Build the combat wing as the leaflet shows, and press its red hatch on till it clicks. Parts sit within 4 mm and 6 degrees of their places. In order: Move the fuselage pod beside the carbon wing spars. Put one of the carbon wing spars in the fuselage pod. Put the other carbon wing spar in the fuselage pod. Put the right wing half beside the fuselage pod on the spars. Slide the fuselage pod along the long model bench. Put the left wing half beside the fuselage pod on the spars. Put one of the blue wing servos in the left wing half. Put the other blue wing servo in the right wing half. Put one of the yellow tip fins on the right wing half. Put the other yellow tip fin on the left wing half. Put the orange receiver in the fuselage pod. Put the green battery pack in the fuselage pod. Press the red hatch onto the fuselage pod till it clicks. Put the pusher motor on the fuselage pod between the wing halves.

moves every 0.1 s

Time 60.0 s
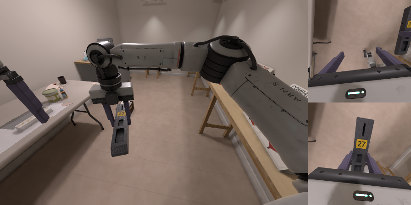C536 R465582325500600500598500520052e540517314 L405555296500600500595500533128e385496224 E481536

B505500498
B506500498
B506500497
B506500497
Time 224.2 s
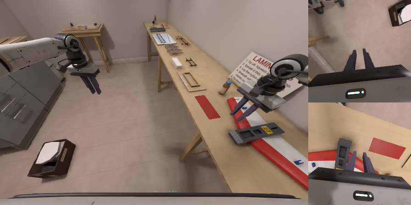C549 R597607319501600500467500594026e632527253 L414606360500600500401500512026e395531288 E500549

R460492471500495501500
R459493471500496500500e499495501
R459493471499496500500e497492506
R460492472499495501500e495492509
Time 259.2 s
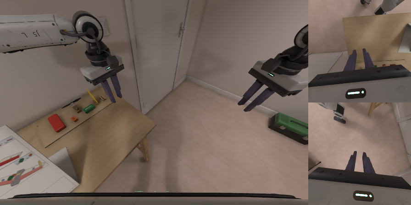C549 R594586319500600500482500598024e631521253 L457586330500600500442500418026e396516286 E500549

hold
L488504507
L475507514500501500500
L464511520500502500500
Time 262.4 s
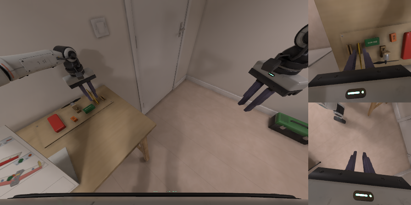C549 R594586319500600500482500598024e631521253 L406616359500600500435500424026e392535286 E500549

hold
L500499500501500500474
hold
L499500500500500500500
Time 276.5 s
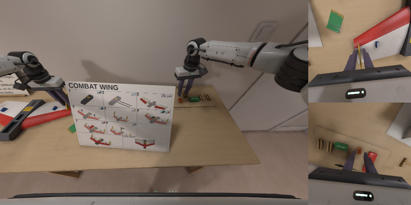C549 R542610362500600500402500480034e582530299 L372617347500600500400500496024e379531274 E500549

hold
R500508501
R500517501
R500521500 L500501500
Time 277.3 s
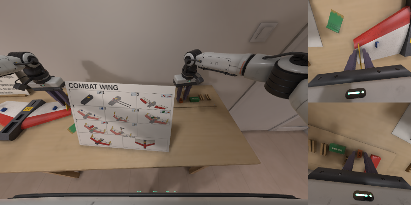C549 R542622362500600500402500480034e581536300 L372617347500600500400500496024e379531274 E500549

hold
hold
R500499501500499500466
R500500501
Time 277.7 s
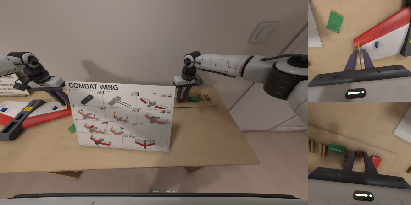C549 R542623362500600500402500480034e581537300 L372617347500600500400500496024e379531274 E500549

R500500500500500500500
hold
hold
R500500500
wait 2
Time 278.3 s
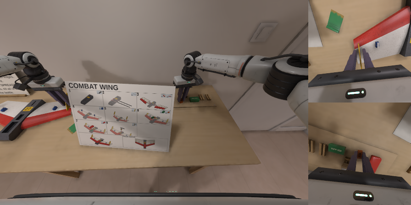C549 R542623362500600500402500480019e581537300 L372617347500600500400500496024e379531274 E500549

R500491500 L500486500
R500480500 L500471500500501500522
R500470499 L501463498500507500500
R500467499 L503463497499514500500
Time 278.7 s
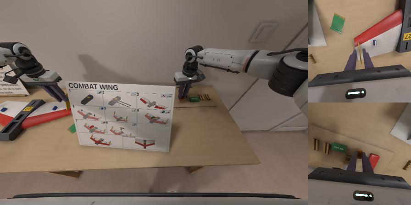C549 R542615362500600500402500480019e582533300 L372606347500600501400500500024e378527272 E500549

R500472499 L503471496499522500500
R500480499 L504482495500526500500
R500489499 L503490495500522500500
L502493497500516500500
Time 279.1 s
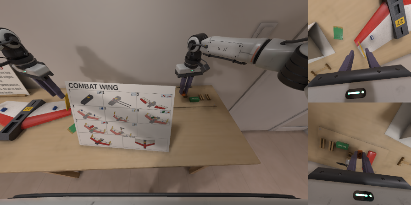C549 R542605361500600500402500480019e583528299 L374597345500600501406500533046e377524269 E500549

R500500500 L502496499499509500500
hold
L500500500500501500500
hold
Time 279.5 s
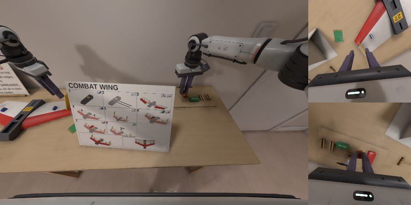C549 R542605361500600500402500480019e583528299 L374596344500600500409500542046e377524269 E500549

hold
hold
B498500497
B495500489
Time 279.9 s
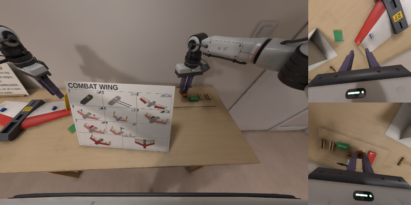C549 R542606361500600500402500480019e583528299 L374596344500600500409500542046e377524269 E500549

B490500477
L502499500 B484501464
R502499500 B479501453
L501499500 B476501444
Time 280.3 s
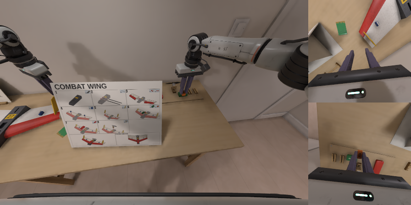C549 R542605361500600500402500480019e581528302 L374596344500600500409500542046e376524268 E500549

R501499499 B472501437
L501500501 B469502430
B468502426
B468503424
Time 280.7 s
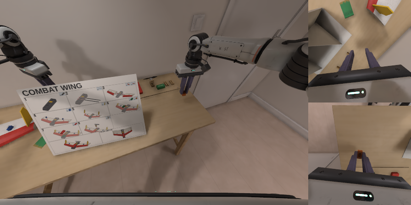C549 R542605361500600500402500480019e581528303 L374596345500600500409500542046e376524268 E500549

R500500500 B467503425
R500500500 B468502427
R500500500500500499500 B470502431
B473502436
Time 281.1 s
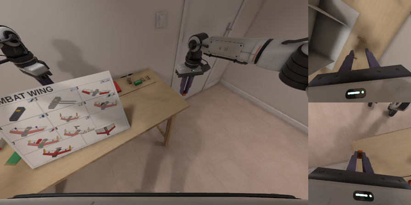C549 R542605361500600500402500480019e581528303 L374596345500600500409500542046e376524268 E500549

B476501444
R499500500 L499501500 B480501454
B485500465
R498500500 L499501500 B490500477
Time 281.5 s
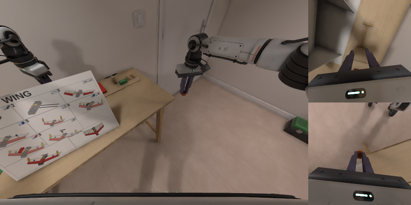C549 R542605361500600500402500480019e582528300 L374596345500600500409500542046e377524270 E500549

L498501500 B495500489
R498500501 L498500499 B503500492
B513500481
R501501501 L501501502 B523499463
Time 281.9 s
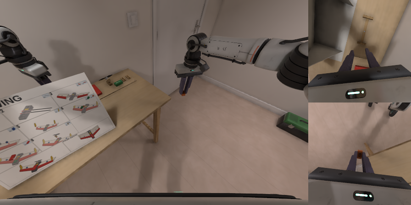C549 R542605362501600500402501480019e581528300 L374596345500600501409500542046e376524267 E500549

R503502502 B532499448
R503502501 L503500502 B538498439
R501501500 B540498436
B538498438
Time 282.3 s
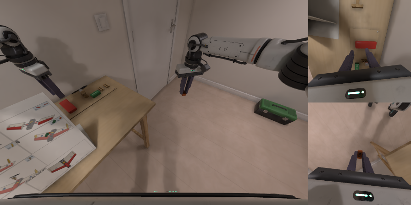C549 R542606361500600500402500480019e583528299 L375596345500600500409500542046e377524269 E500549

L500500500 B534498445
B527498457
B517499473
R499499499 L498499498 B506500489
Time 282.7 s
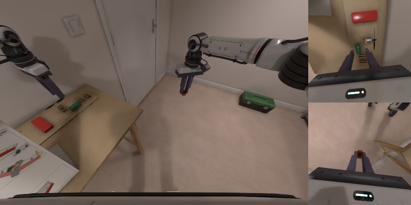C549 R542606361500600500402500480019e583528298 L374596344500600499409500542046e377524269 E500549

R497498499 L497499496
hold
R500500500
hold
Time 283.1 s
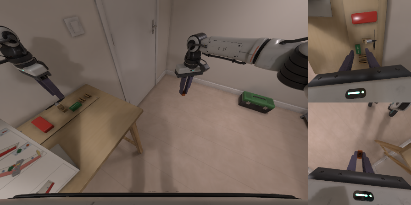C549 R542606361500600500402500480019e582528299 L374596344500600500409500542046e377524269 E500549

hold
L500500500
hold
hold
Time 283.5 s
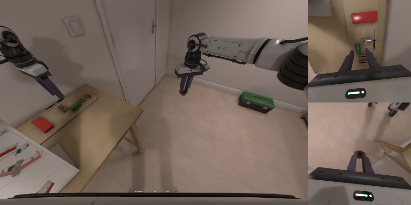C549 R542605361500600500402500480019e582528299 L374596344500600500409500542046e377524269 E500549

hold
L508519506500501500500
L515537512500502500500
L513537510500502500500
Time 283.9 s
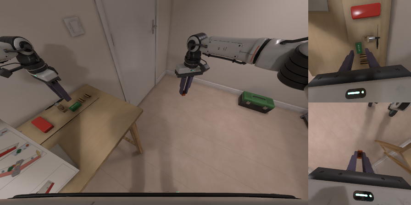C549 R542605361500600500402500480019e582528299 L378606347500600500410500543046e379527272 E500549

L506526505
L501514501
L500506500
hold
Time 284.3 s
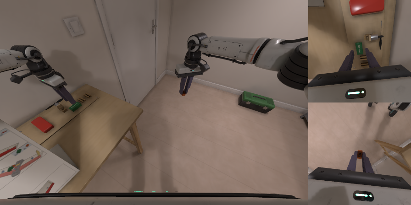C549 R542605361500600500402500480019e582528299 L379612348500600500410500544046e380530274 E500549

hold
hold
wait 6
L500509499
L501519499
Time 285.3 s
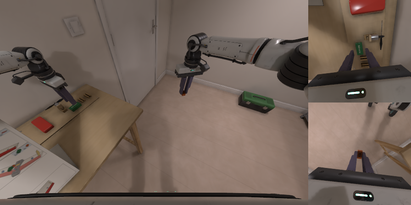C549 R542605361500600500402500480019e582528299 L379614348500600500410500544046e380531274 E500549

L500524499
L500521501
L500513500
hold
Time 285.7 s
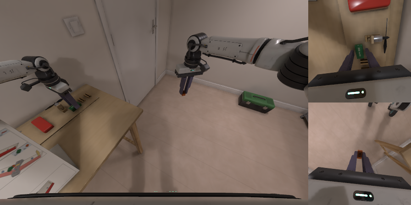C549 R542605361500600500402500480019e582528299 L379622348500600500410500544046e380534275 E500549

hold
L500499500500500500460
L500500500500500500460
L500500500500500500460
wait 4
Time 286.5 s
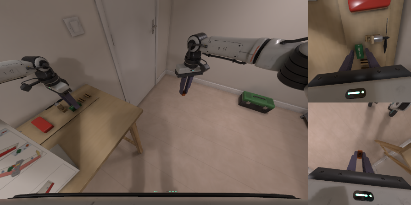C549 R542605361500600500402500480019e582528299 L379622348500600500410500544042e380534275 E500549

hold
L500500500500500500469
hold
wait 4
R492495499500507500500 L500487500
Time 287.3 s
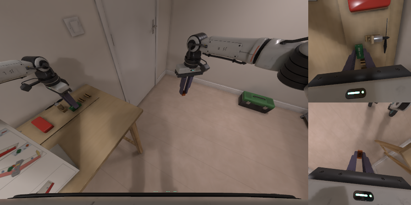C549 R542605361500600500402500480019e582528299 L379622348500600500410500544030e380534275 E500549

R482489498500514500500 L503476500
R474483497500520500500 L518476496500501500500
R470480496500524500500 L534484491499502500500e497487494
R468479496500526500500 L544490489499503500500e499488497
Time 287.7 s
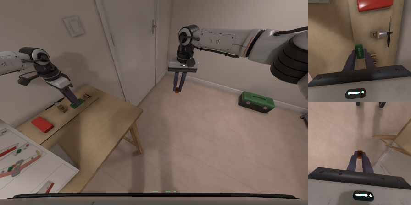C549 R530598360500600500401500513019e576524300 L389612345499600500411500546030e379529273 E500549

R468479497500526500500 L547493489500503499500e500491499
R468479496500526500500 L547495489500503499500
R469480497500525500500 L548496488499503499500
R475484497500520500500 L549495488499503500500
